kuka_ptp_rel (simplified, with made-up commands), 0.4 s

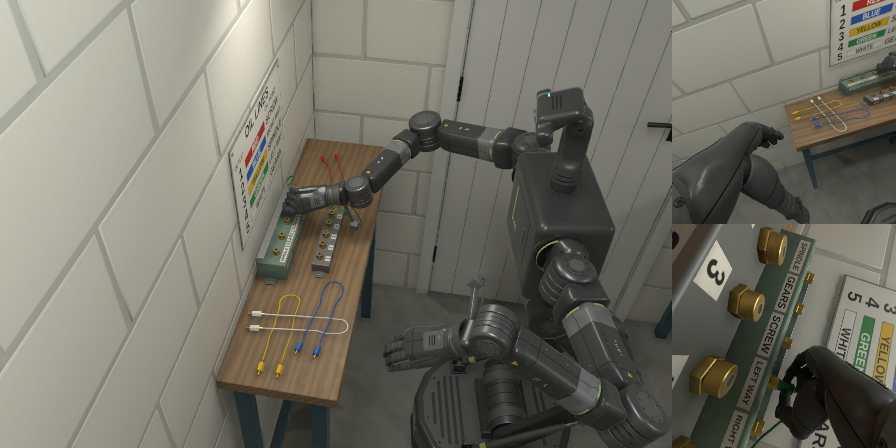R joints 79 39 -90 91 1 -58 18, 677 -230 87, 67 -65 -37, 71 70 6, 0, tips 16 37 105, 18 59 107, 6 45 63, -10 43 56, -22 41 51. L joints 99 99 -65 115 107 -77 26, 345 403 256, 0 -34 -94, -100 0 0, 96, tips 15 12 123, 21 -106 124, 4 -106 125, -13 -107 122, -28 -104 102. Torso joints 283. Base. Camera 475 1147 1296, 4 -73 -69, -100 -5 0

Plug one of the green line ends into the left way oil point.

R: PTP_REL {A1 0.05, A2 0.42, A3 0.12, A4 0.26, A5 0.12, A6 0.16, A7 -0.15}
L: PTP_REL {A1 0.02, A2 -0.01, A3 0.03, A4 0.04, A5 -0.01, A6 -0.03, A7 0.06}
